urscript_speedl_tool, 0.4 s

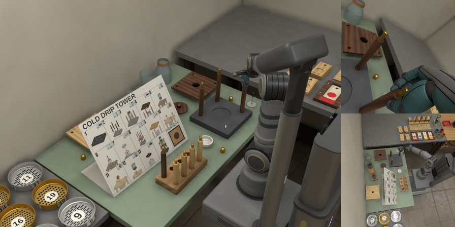R 308 1066 1483, -1 100 -1, 4 1 100, 12, tips 12 28 103, 21 53 105, 5 51 105. Base. Camera 1237, 0 63 77, 100 1 0

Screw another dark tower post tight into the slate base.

speedl(in_tool([0.000, 0.002, -0.001, -0.03, 0.01, 1.77]), a=5)
rq_move(255)
set_thumb([0.001, 0.007, -0.004])
set_index([-0.002, -0.002, 0.000])
set_middle([0.001, -0.001, -0.001])
set_base([0.000, 0.000, 0.000])
